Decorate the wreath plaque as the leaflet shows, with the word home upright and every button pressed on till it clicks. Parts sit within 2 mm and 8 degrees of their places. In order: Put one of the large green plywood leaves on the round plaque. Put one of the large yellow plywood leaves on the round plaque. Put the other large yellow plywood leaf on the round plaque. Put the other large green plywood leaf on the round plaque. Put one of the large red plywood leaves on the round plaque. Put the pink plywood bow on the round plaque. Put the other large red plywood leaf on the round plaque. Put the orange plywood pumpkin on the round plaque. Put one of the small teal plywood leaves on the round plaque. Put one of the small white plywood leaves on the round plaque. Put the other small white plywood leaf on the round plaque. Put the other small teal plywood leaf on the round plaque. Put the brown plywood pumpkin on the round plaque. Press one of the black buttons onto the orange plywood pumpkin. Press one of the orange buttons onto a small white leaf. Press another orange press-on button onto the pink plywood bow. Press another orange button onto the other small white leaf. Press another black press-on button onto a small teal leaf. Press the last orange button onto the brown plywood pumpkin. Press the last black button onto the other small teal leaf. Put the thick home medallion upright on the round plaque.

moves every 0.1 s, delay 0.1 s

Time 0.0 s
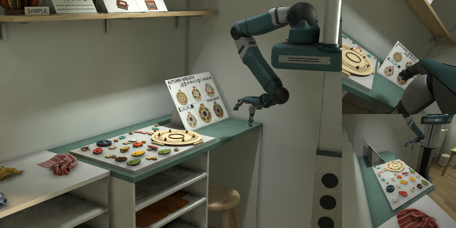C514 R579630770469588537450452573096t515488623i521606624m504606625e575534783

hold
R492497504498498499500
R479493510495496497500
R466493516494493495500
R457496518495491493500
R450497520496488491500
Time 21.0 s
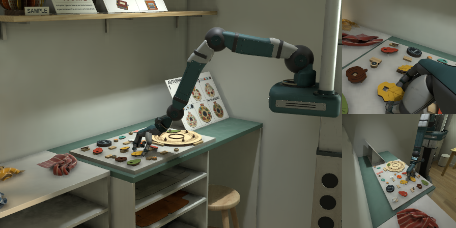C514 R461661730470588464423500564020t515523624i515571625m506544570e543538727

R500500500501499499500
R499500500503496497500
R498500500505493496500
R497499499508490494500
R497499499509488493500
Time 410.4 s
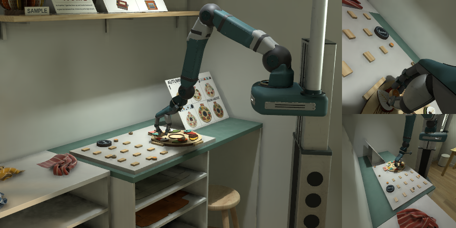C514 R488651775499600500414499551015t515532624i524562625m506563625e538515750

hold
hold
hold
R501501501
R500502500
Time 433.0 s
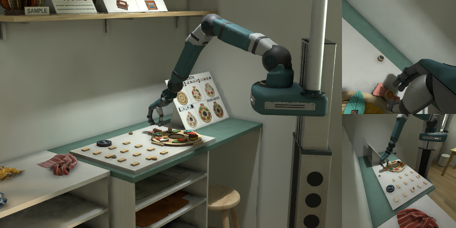C514 R473650812500600500422500563031t515524624i524569625m506570626e541526763

R444499501500495500500
R445499501500495501500
R455499500501496501500
R469500500501497501500
R483500500
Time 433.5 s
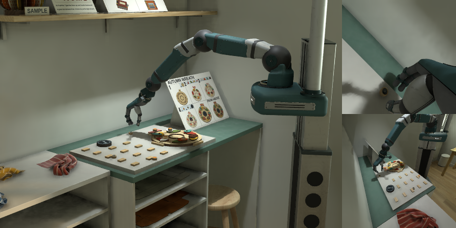C514 R447649812501600500417501556031t515524624i524569625m506570626e532543760

hold
R498500499
hold
R500500500500500500500
R500506500
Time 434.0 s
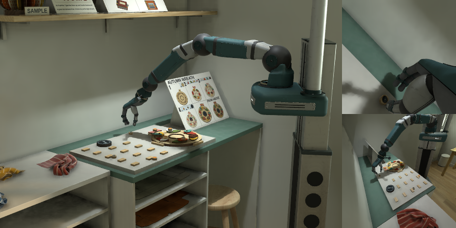C514 R444649812500600500417500555031t515524624i524569625m506570626e531547759

R500516501
R500523501
R500525501
R500519500
R500512500
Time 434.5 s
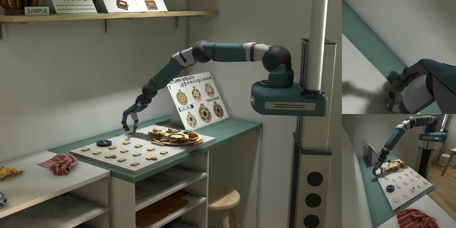C514 R444659812500600500417500555031t515524624i524569625m506570626e531554760

R500505500
hold
hold
R500500500t500501500i500499500m500498500
Rt500505500i500495500m500495500
Rm500495500
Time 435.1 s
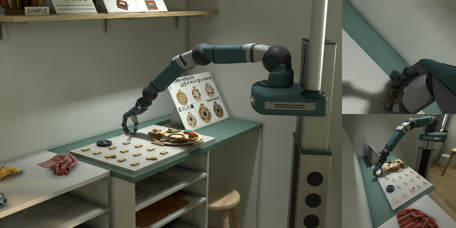C514 R444661812500600500417500555030t515524624i524569625m506569626e531558760

Rt500504500i500495500m501494500
Rt500504500i500495500m501494500
Rt500504500i500495500m500494500
Rt500499500i500495500m500499500
Rt500502500i500499500m500498499
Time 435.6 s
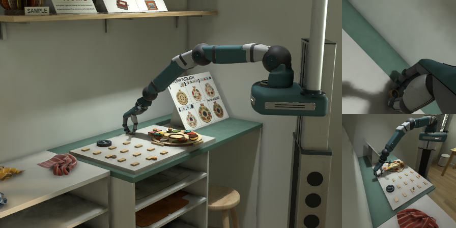C514 R444661812500600500417500555017t515529625i524561626m507561626e531558760

Rt500507498i499499499m500496498
Rt501509498i499499499
Rt501509498i499497499m499496499
R500499500i500496499
R500497500t500507498
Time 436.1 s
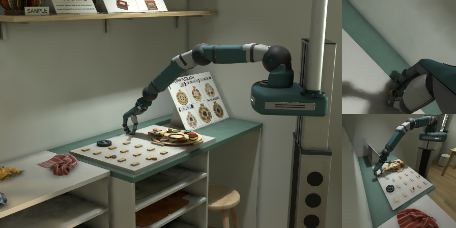C514 R444661812500600500417500555015t515531624i523561625m506561626e531558760

R500493500m500495498
R500489500
R500487500
R500487500
R500491500
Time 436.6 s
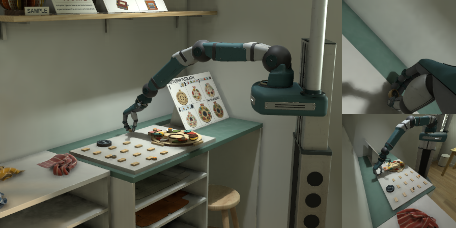C514 R444656812500600500417500555015t515530624i524561625m506560626e531554760

hold
hold
R500499500
R503493500
R510488499500501500500
R527489498500502500500
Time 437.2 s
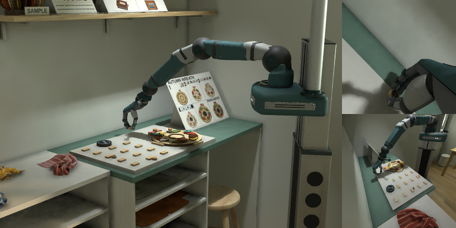C514 R445654812500600500417500555015t515530624i524561625m506560626e531550760

R544494497500504500500
R555497496500505500500
R559499496499506499500
R559500496499506499500
R559500496500506499500
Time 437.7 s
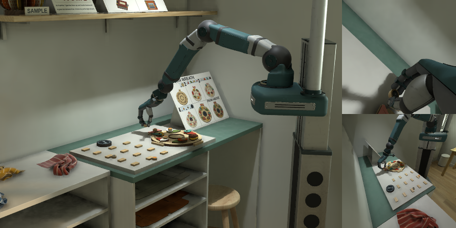C514 R467650811499600500421499561015t515530624i524561625m506560626e537531762

R560499496500506499500
R560499497500507499500
R560500497500508499500
R559501497499508499500
R553502498499508499500
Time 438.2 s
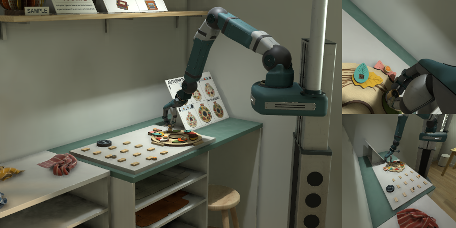C514 R497650809499600500429499570015t515530624i524561625m506560626e548518765

R544504499500507499500
R526507499
R510508500
hold
hold
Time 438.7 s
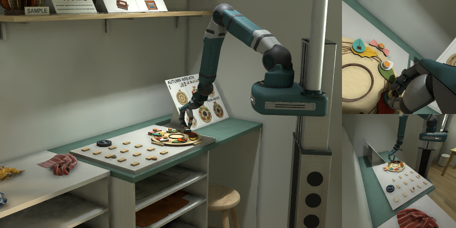C514 R515652809500600500435500576015t515530624i524561625m506560626e553515769

hold
hold
R500501500
R500502501
R501503501
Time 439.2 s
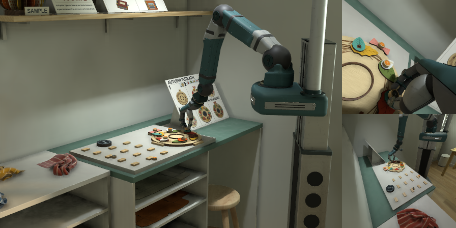C514 R515653809500600500435500576015t515530624i524561625m506560626e553516770

R500503500
R500503500
R500503500
hold
R500501500
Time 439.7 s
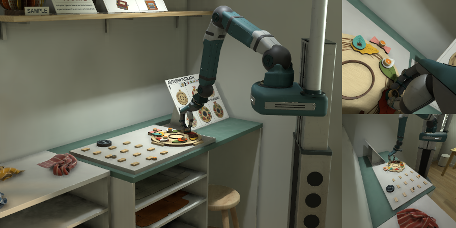C514 R515655809500600500435500576015t515530624i524561625m506560626e553517770

hold
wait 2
Rt500513496i498493498m500493497
Rt501522493i498489496m500489495
R500501500t501526490i498487495m499487494
hold
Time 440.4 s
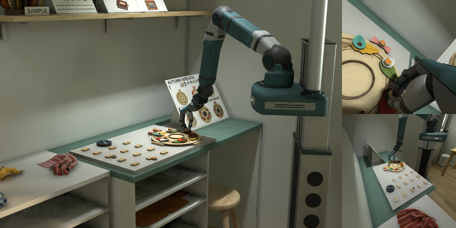C514 R515655809500600500435500576014t515531624i524560625m507560626e553518770

R500502501
R500504501
R500505500t503524491m500487494
R500505500
hold
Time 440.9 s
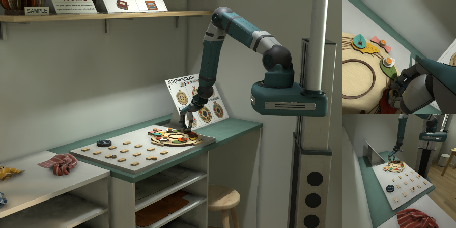C514 R515656809500600500435500576012t514532624i525559625m506559625e553518771

hold
R500503501t501513496i498494498m500494498
R500501501t499500500i499500500m500499500
R500501500t500498500i500502500m500502500
Rt500497500i501504500m500504500
Rt500494500i500508500m500510500
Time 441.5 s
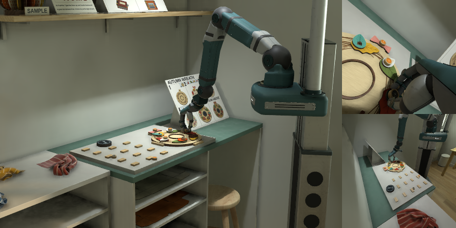C514 R515656809500600500435500576016t515529624i525560625m506560625e553518771

Rt500494500i499509500m500511500
Rt500497500i499505501m500511501
R499497500m500508501
R500492500m500501500
R500491500t501501500m500497500
